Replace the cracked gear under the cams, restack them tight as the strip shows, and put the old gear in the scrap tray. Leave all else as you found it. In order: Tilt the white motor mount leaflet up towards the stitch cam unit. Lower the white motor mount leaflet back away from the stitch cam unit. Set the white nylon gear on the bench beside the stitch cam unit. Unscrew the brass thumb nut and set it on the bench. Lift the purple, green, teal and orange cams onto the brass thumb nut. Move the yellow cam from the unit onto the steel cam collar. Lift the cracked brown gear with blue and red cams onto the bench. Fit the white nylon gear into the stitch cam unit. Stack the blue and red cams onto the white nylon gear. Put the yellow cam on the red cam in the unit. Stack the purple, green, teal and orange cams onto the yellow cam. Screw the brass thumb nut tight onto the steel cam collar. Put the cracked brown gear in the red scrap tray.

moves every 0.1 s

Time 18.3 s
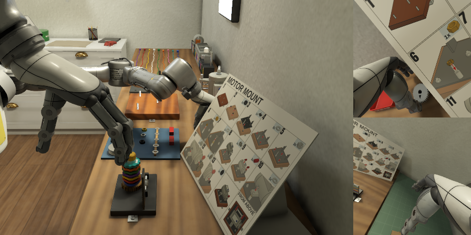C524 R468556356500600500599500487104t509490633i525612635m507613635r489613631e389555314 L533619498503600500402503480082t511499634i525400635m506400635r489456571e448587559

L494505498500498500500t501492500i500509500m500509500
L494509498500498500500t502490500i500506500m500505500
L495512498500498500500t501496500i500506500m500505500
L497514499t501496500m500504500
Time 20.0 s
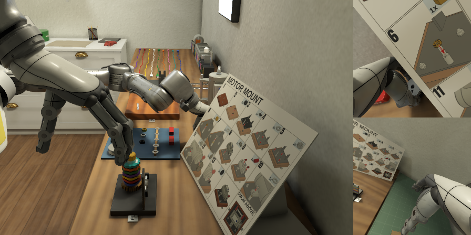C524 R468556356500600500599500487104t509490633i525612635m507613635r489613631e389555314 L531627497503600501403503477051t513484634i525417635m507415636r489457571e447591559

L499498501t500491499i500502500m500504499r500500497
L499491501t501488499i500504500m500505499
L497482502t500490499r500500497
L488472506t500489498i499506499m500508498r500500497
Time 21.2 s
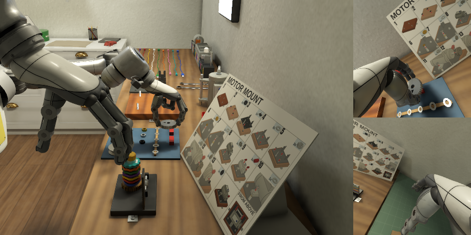C524 R468556356500600500599500487104t509490633i525612635m507613635r489613631e389555314 L497608493504600500403504478048t513482634i525418635m507416635r489455561e442581569

L487502450500501502500t500487498i500505500r500498499e522475463
L498504445t500488498e524477457
L505505445t500488498e523486453
L507506447500501500500t500488498
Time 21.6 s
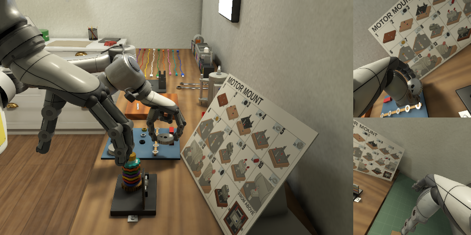C524 R468557356500600500599500487104t509490633i525612635m507613635r489613631e389556314 L495611468502600501402502478048t513482634i526419636m507416635r489453560e451571552

L506508451t500488498
L505517463499501499500t500488498
L504526476t500488498
L502530488t500488498
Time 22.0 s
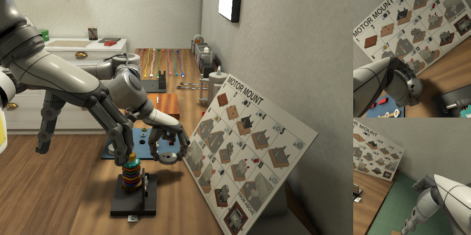C524 R468557356500600500599500487104t509490633i525612635m507613635r489613631e389556314 L498619453502600501402502479048t513482634i526419636m507416635r489453560e457576536

L501528494t500488498
L500521498t500488498i499505499
L499513500t500488499e500505499
L499505501t500488499m500507499e500500500
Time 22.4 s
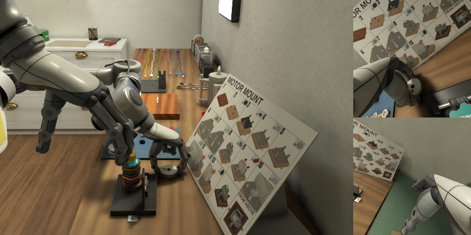C524 R468556356500600500599500487104t509490633i525612635m507613635r489613631e389556314 L498627452502600501402503479048t513482634i525419635m507416635r489453560e457582535

Lt500488498e500500500
Lt500487498
Lt500487498
Lt500487498
Lt500488498
Lt500488498
L500500502t500488498
Lt500487498
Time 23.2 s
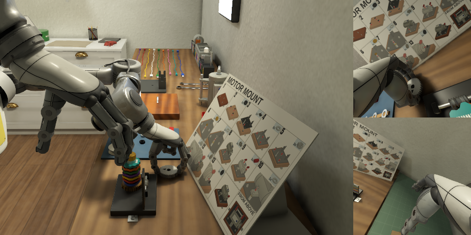C524 R468557356500600500599500487104t509490633i525612635m507613635r489613631e389556314 L498628452503600500402503480048t513482634i525419635m507417635r489453560e457581535

Lt500487499
Lt500487499
Lt499487498
L499499501t500494499i500502499m500503499
Lt500500499i500501500m500501500
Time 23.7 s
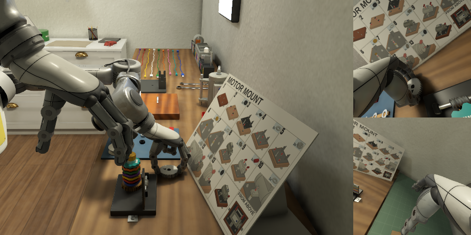C524 R468557356500600500599500487104t509490633i525612635m507613635r489613631e389556314 L498627452503600500402503480049t513482634i526419635m507416635r489453560e457581535

Lt500501500i500499500m500499500
hold
Lt500501500i500499500m500499500
Li500498500m500498500
Lt499504500i500495500m500495500
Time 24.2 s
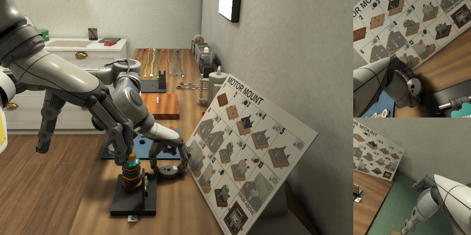C524 R468557356500600500599500487104t509490633i525612635m507613635r489613631e389556314 L498627452503600500402503480053t513485634i526417635m507415635r489453560e457581535

Lt499505500i500493500m500494500r500502505
Lt499504500i500494500m500496500r500503507
Lr500503507
L499494501r500501506
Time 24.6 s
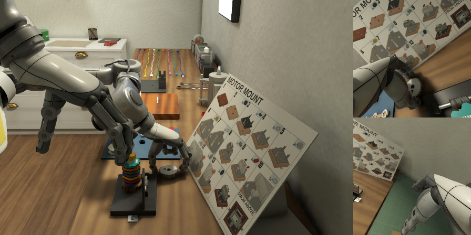C524 R468557356500600500599500487104t509490633i525612635m507613635r489613631e389556314 L498627452502600500402502480063t512489634i526410635m507409635r489456568e457581535

L499486501
L500476504r500500503
L500469509
L500468522t500499500
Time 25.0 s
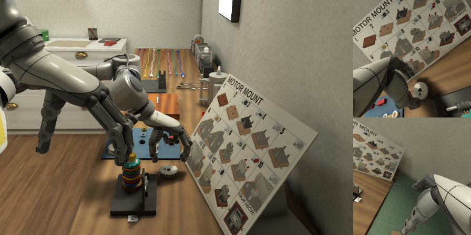C524 R468557356500600500599500487104t509490633i525612635m507613635r489613631e389556314 L498619453503600500402503480063t512490634i526410635m507409635r489456571e457577537

L500473538
L500476550e485486543
L501477557e480485548
L501476560e476486549
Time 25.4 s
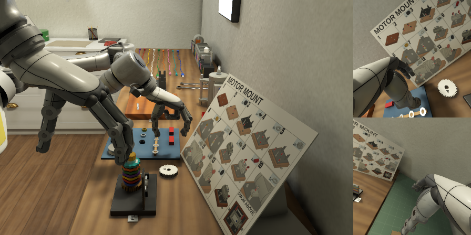C524 R468556356500600500599500487104t509490633i525612635m507613635r489613631e389556314 L499607476503600500402503480063t512489634i526410635m507409635r489457571e450570554

L501476561e472488549
L501477561e469486546
L501477561
L501476561
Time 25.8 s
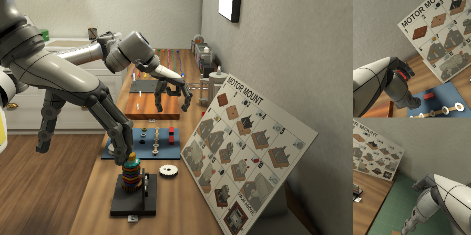C524 R468556356500600500599500487104t509490633i525612635m507613635r489613631e389556314 L500597502503600500402503480063t512489634i526410635m507409635r489457571e437564575

L501476562
L501476561
L501476560
L500478556e466485522
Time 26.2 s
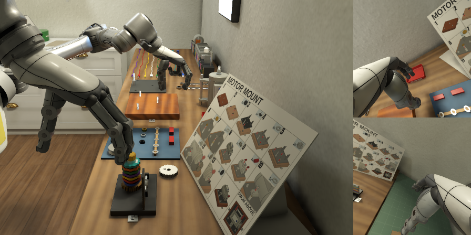C524 R468556356500600500599500487104t509490633i525612635m507613635r489613631e389556314 L500588524502600500402502480063t512489634i526410635m507409635r489457571e421559589

L500480550e471488517
L500484539e480493511
L500489527
L500494515
